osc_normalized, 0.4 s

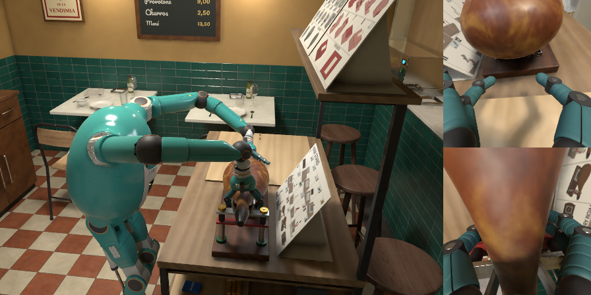R 558 -313 1014, 9 1 -100, 99 -5 9, 88, tips 0 -53 145, 12 52 146, -12 52 147. L 562 91 966, 1 -90 -43, -98 8 -19, 93, tips 0 38 143, 12 -103 129, -12 -42 147. Base. Camera 547 -1405 1767, -6 90 -42, 100 7 1

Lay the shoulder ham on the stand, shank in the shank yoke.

[0.000, 0.002, 0.337, 0.000, 0.000, 0.000, -0.39, 0.000, 0.000, 0.000, 0.000, 0.000, 0.000, 0.000, 0.000, 0.000, -0.061, 0.086, 0.135, 0.000, 0.000, 0.000, -0.49, 0.000, 0.000, 0.000, 0.000, 0.000, 0.000, 0.000, 0.000, 0.000, 0.000, 0.000, 0.000]
